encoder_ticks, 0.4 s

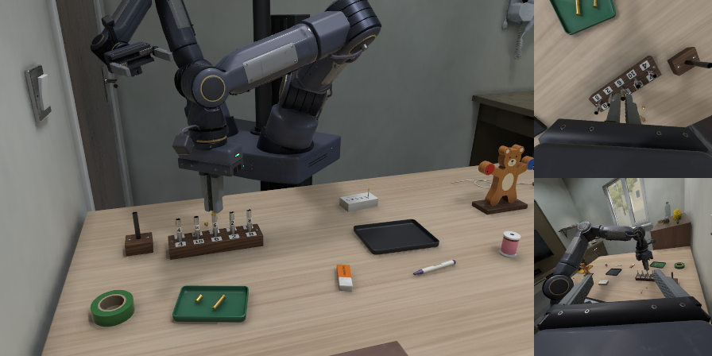R joints 7 3 -3 128 71 72 61, 353 -70 313, 18 98 -10, 96 -20 -22, 110. L joints 36 45 50 86 124 -73 37, 521 281 90, 0 0 -100, 18 -98 0, 8. Torso joints 517. Camera 1034 776 426, -75 -54 -37, -58 81 -2
2125,2084,2010,3505,2860,2871,2737,110,2462,2563,2611,3032,3457,1212,2472,8,517

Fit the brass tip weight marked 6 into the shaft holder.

2125,2084,2010,3505,2860,2871,2737,110,2464,2569,2606,3036,3451,1222,2475,6,517
